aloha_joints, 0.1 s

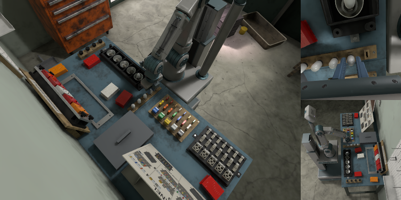R joints 5 -9 14 138 3 51 -78, 330 48 44, 0 0 -100, -100 9 0, 24. Torso joints 368. Base. Camera 713 377 873, -36 -30 -88, -71 70 5
[0.083, -0.156, 0.237, 2.406, 0.048, 0.891, -1.364, 0.21, 0.368, 0.000, 0.000, 0.000]

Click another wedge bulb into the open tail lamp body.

[0.083, -0.156, 0.237, 2.406, 0.048, 0.891, -1.364, 0.06, 0.368, 0.000, 0.000, 0.000]
